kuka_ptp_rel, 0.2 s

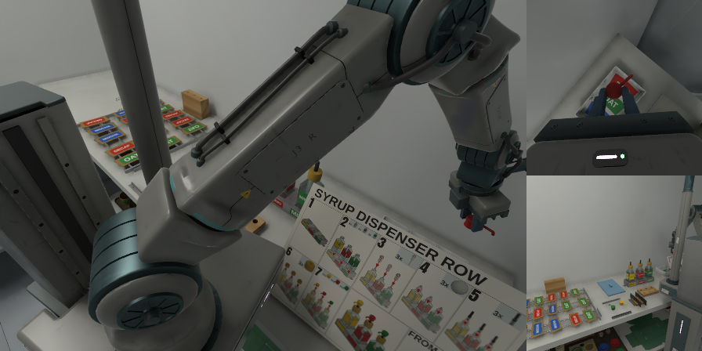R joints -50 42 0 89 -17 26 33, 511 489 213, 37 23 -90, 52 -85 0, 28. Torso joints 604. Base. Camera 250 -95 648, -32 69 -64, 88 47 6

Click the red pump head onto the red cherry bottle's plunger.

PTP_REL {A1 0.09, A2 0.00, A3 0.07, A4 0.04, A5 0.05, A6 -0.04, A7 -0.06}
GRIP(0.7)
SET_base({forward -44.6, left -2.0, turn_left 5.58})
